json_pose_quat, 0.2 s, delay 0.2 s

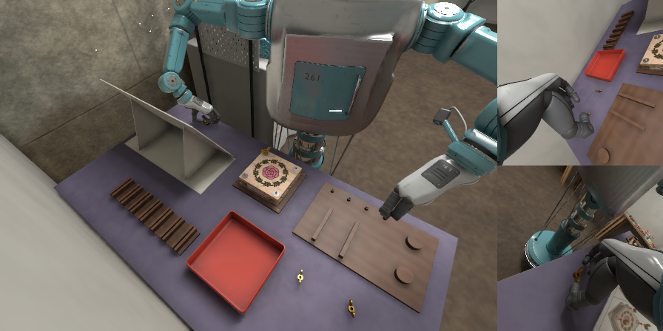R 120 -439 -4, -1 0 -100, -6 100 0, 29, tips 16 17 107, 16 78 107, 6 44 74. L 533 160 224, 0 0 -100, -67 74 0, 17, tips 17 -25 106, 17 -69 108, 6 -44 74. Base. Camera 830 -54 656, -61 -18 -77, -25 97 -3
{"right": {"position": [0.120, -0.439, -0.004], "rotation": [0.003, 0.029, -1.000, 0.001], "gripper": 0.029, "thumb": [0.016, 0.017, 0.107], "index": [0.016, 0.078, 0.107], "middle": [0.006, 0.044, 0.074]}, "left": {"position": [0.533, 0.160, 0.224], "rotation": [0.001, -0.360, 0.933, 0.000], "gripper": 0.017, "thumb": [0.017, -0.025, 0.106], "index": [0.017, -0.069, 0.108], "middle": [0.006, -0.044, 0.074]}, "base": [0.000, 0.000, 0.000]}

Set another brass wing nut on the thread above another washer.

{"right": {"position": [0.120, -0.439, -0.003], "rotation": [0.002, 0.029, -1.000, 0.001], "gripper": 0.021, "thumb": [0.017, 0.022, 0.107], "index": [0.017, 0.073, 0.108], "middle": [0.006, 0.044, 0.073]}}
